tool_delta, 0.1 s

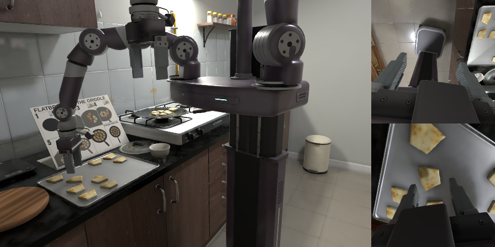R -449 402 900, 1 100 1, -1 -1 100, 59. L -92 40 630, 0 100 0, -68 0 74, 94. Base. Camera 464, -1 26 97, 100 4 0

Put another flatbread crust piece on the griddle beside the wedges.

R502495501501501500500 L500500500500500500500 B500500500
